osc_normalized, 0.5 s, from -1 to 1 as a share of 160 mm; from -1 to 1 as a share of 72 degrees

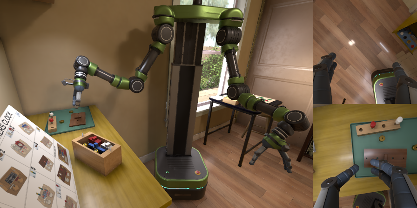R 368 -705 954, 12 -23 -97, -88 -48 0, 26, tips 0 -22 145, 12 21 146, -12 21 147. L 613 281 767, 22 -6 -97, -25 -97 0, 126, tips 0 75 145, 12 -74 147, -12 -74 147. Base. Camera 1159 -273 1258, -94 2 -34, 1 100 3

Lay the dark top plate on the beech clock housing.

[-0.368, -0.225, -0.279, 0.154, 0.081, -0.060, 0.59, 0.000, 0.000, 0.000, 0.000, 0.000, 0.000, 0.000, 0.000, 0.000, 0.000, -0.002, 0.000, 0.000, 0.000, 0.000, -1.00, 0.000, 0.000, 0.000, 0.000, 0.000, 0.000, 0.000, 0.000, 0.000, 0.000, 0.000, 0.000]
